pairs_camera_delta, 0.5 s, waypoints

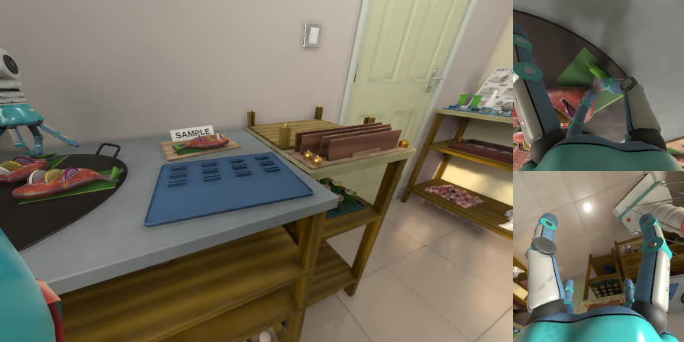R 434 -7 -187, 0 89 45, -77 -29 57, 126, tips 0 -73 123, 72 0 123, 0 72 123, -72 0 123. L -613 -52 525, 3 91 41, -38 -37 85, 11, tips 0 12 122, 96 0 108, 0 -13 123, -93 0 111. Base. Head 40 27. Camera 222, 0 -89 -45

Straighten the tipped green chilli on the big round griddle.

R: position x=+0 y=+0 z=+0 index index_x=+0 index_y=+0 index_z=+0 | L: position x=-1 y=+0 z=+2 rotation rx=-0.1 ry=+0.0 rz=+0.0 grip=+3 thumb thumb_x=+0 thumb_y=+3 thumb_z=+2 index index_x=+0 index_y=+0 index_z=+0 middle middle_x=+0 middle_y=+0 middle_z=+0 ring ring_x=-3 ring_y=+0 ring_z=-3 | base forward=+0 left=+0 turn_left=+0.0
